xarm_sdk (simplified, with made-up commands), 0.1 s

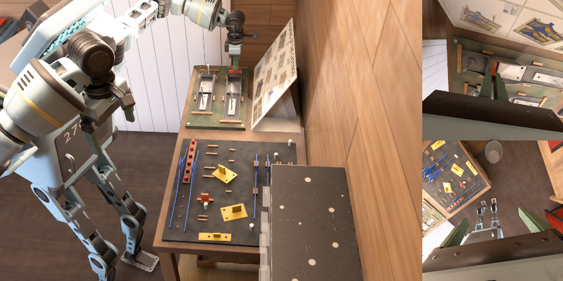R 396 -171 490, 0 0 -100, 0 -100 0, 110. L 290 687 103, 0 0 -100, 37 -93 0, 7. Base. Camera 932 -653 1124, -36 61 -70, 88 47 -5
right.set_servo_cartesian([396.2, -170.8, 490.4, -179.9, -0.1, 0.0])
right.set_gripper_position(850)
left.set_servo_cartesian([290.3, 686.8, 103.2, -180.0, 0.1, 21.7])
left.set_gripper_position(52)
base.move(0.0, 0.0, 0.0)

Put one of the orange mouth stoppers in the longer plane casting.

right.set_servo_cartesian([396.0, -170.8, 490.6, -179.9, -0.1, 0.0])
left.set_servo_cartesian([288.1, 686.1, 101.2, -180.1, -1.4, 22.2])
left.set_gripper_position(1)
base.move(0.0, 0.1, 0.0)
